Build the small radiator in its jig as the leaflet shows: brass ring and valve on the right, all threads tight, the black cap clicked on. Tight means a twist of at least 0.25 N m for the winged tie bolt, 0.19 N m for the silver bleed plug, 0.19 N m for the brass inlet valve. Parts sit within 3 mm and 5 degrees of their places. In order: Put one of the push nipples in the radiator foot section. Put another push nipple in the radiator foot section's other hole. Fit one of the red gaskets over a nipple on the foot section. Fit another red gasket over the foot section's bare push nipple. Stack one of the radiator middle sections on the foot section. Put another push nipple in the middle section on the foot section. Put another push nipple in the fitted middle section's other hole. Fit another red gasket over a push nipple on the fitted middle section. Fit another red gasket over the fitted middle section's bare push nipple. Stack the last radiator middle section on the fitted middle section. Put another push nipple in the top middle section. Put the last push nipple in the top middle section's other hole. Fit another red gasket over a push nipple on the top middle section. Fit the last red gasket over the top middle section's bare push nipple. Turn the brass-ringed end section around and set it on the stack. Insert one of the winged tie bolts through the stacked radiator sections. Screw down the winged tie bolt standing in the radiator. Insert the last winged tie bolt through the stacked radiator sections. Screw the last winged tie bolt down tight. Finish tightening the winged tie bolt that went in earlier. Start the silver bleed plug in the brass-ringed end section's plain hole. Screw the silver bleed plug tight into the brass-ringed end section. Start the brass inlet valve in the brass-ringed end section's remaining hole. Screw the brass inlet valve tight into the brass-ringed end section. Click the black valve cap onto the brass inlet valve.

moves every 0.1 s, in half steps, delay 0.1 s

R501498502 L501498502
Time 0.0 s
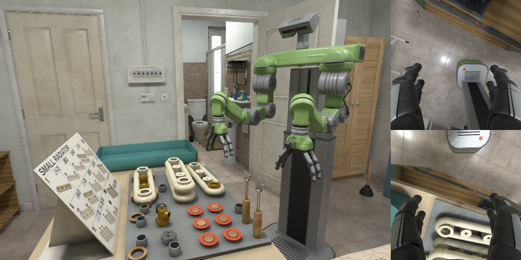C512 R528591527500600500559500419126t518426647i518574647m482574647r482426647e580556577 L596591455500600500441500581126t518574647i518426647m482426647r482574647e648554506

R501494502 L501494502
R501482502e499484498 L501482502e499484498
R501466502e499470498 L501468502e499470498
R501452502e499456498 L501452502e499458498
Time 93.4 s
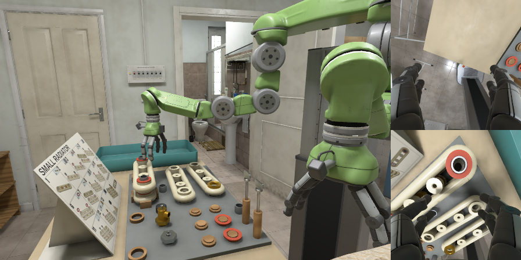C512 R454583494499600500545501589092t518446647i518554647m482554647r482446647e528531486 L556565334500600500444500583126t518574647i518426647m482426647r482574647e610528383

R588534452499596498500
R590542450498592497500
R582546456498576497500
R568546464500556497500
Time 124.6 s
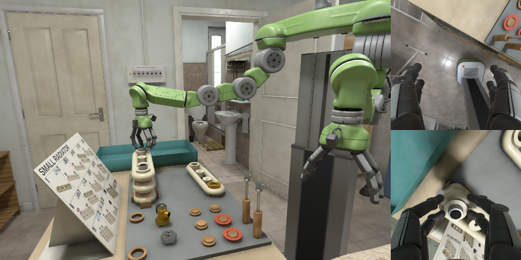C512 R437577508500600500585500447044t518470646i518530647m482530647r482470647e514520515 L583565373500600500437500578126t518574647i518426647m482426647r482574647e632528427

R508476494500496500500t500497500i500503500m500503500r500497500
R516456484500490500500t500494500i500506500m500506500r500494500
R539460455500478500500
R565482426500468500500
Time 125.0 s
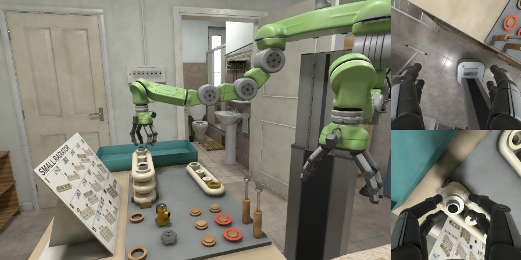C512 R440571504500600500589500454053t518465646i518534647m482535647r482465647e517520513 L583565374500600500437500578126t518574647i518426647m482426647r482574647e632528427

R583500406500462500500
R588510400502458499500
R588518400500454497500
R586522400500452497500
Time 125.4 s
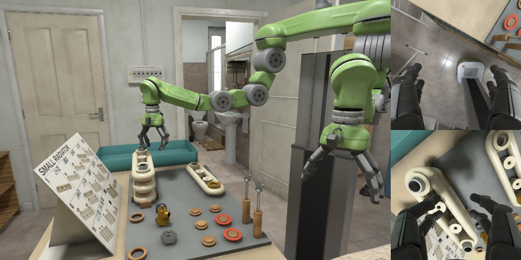C512 R455572487499600500597501477055t518464646i518535647m482536647r482464647e527526507 L583565373500600500437500577126t518574647i518426647m482426647r482574647e632528427

R585524402499452498500
R585526402499452498500
R585528402499452498500
R585530402499450498500
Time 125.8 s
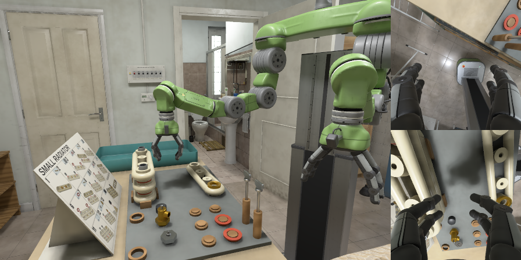C512 R472578466499600500599501512055t518464646i518535647m482536647r482464647e539532500 L583565373500600500437500578126t518574647i518426647m482426647r482574647e632528427

R583532403499450498500
R582532405500452500500
R583532406499454498500
R583534406499454498500e533500467 Le499502498
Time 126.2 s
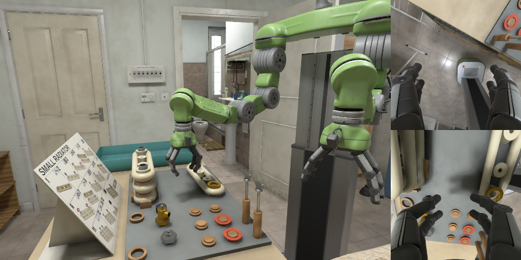C512 R489584446499600501589500545055t518464646i518535647m482536647r482464647e548536493 L583565373500600500437500578126t518574647i518426647m482426647r482574647e632528427

R581536407499458498500
R581538407498460501500
R581542407498462501500
R576540411497466500500
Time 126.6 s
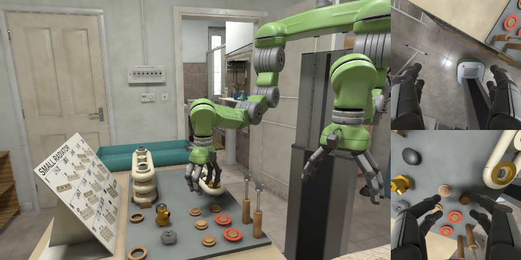C512 R506592426499600501571500570055t518464646i518535647m482536647r482464647e555537486 L583565373500600500437500578126t518574647i518426647m482426647r482574647e632528427

R566538423497474500500
R551532441497482500500
R530520469497490500500
R510504490
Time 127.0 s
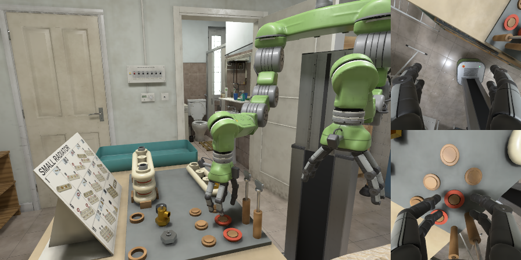C512 R519600411500600501558499582055t518464646i518535647m482536647r482464647e559538478 L583565373500600500437500578126t518574647i518426647m482426647r482574647e632528427

hold
hold
hold
R500498503500500500500
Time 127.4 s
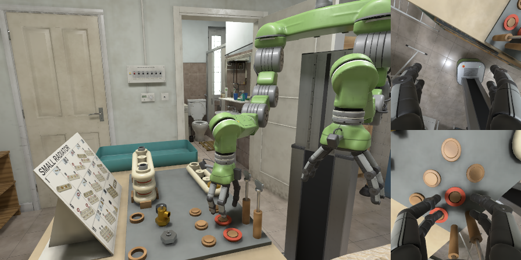C512 R519600411500600500557500582055t518464646i518535647m482536647r482464647e559538477 L583565373500600500437500578126t518574647i518426647m482426647r482574647e632528427

hold
hold
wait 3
R500500503
R498500504
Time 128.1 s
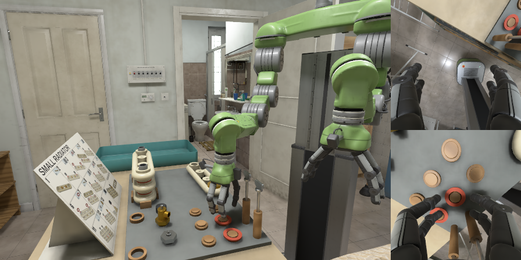C512 R519600411500600500557500582055t518464646i518535647m482536647r482464647e559538477 L583565373500600500437500578126t518574647i518426647m482426647r482574647e632528427

R498500504
hold
hold
hold
R500522503e498516497
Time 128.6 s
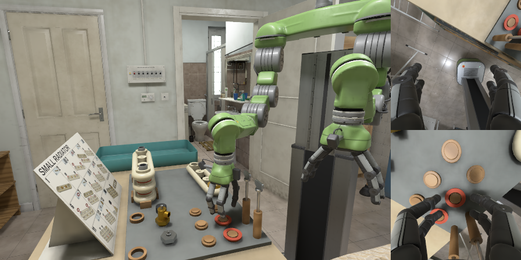C512 R519601411500600500557500582055t518464646i518535647m482536647r482464647e559538477 L583565373500600500437500578126t518574647i518426647m482426647r482574647e632528427

R498544501
R500550503
R498534501t500503500i500497500m500497500r500503500
R500522503t500505500i500495500m500495500r500505500
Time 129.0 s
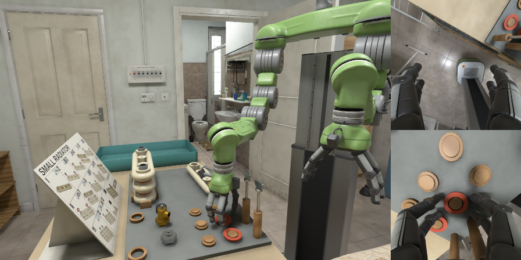C512 R518608411500600500557500582055t518464646i518535647m482536647r482464647e559541477 L583565373500600500437500578126t518574647i518426647m482426647r482574647e632528427

R502508503i500495500r500505500
Rt500505500i500495500m500495500r500505500
Rt500505500i500495500m500495500r500505500
Rt500501500i500498500m500499500r500501500
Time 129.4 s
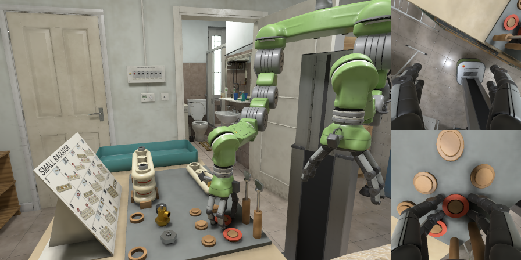C512 R518611411500600500557500582044t518470646i518530647m482530647r482470647e559542477 L583565373500600500437500578126t518574647i518426647m482426647r482574647e632528427

Rt500507498i500489497m500489497r500511497
R500496503t500514496i500479493m500479494r500521494
R500484503t500517495i500475491m500475492r500525492
R496468505t500514496i500480494m500480494r500521494
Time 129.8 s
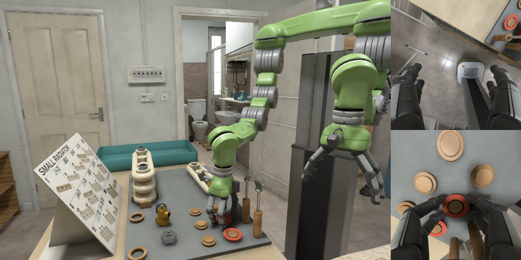C512 R518610411500600500557500582034t519474646i518525646m482526646r482474646e559542477 L583565373500600500437500578126t518574647i518426647m482426647r482574647e632528427

R479444512t500511497i500484495m500484495r500517495
R456426524t500508498i500487497m500488497r500514497
R429418538t500506499i500490498m500490498r500511498
R413418547t499505499i500492498m500492498r500510498
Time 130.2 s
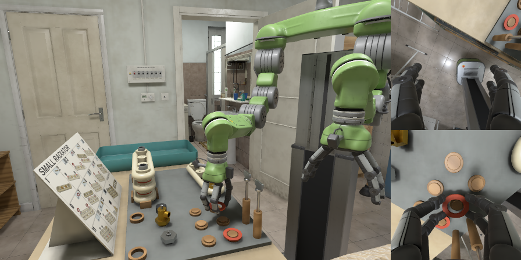C512 R512598414500600499557501582035t519474646i518525646m482526646r482473646e557539478 L583565373500600500437500578126t518574647i518426647m482426647r482574647e632528427

R402420553t499505499i500493499m500493499r500509498
R397426556t500504499i500494499m500495499r500507498
R395432556t500503499i500495499m500495499r500506498
R393438557t500502499i500496499m500496499r500505499
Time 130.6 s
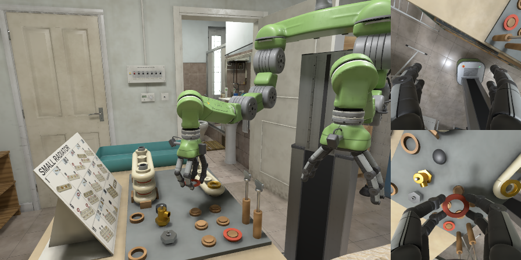C512 R492583425500600499557500582036t519474646i518526647m482527646r482473646e547531480 L583565373500600500437500578126t518574647i518426647m482426647r482574647e632528427

R391444558r500504499
R390452559i500495499r500506499
R387464561t500505499i500493498m500493498r500508498
R387476561t500506499i500491498m500491498r500510498
